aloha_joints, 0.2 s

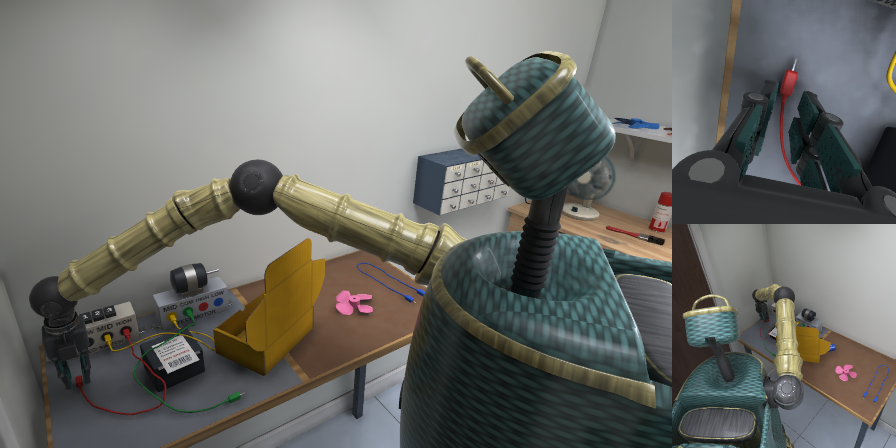R joints 109 -2 34 59 -45 -57 78, 953 30 52, 9 -6 -99, -63 -78 -1, 24. Torso joints 660. Base. Camera 142 582 820, 29 -86 -42, -94 -33 3
[1.909, -0.031, 0.597, 1.038, -0.778, -1.001, 1.368, 0.22, 0.660, 0.000, 0.000, 0.000]

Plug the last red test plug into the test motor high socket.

[1.874, -0.036, 0.589, 1.027, -0.792, -0.976, 1.374, 0.22, 0.662, 0.000, 0.000, 0.000]
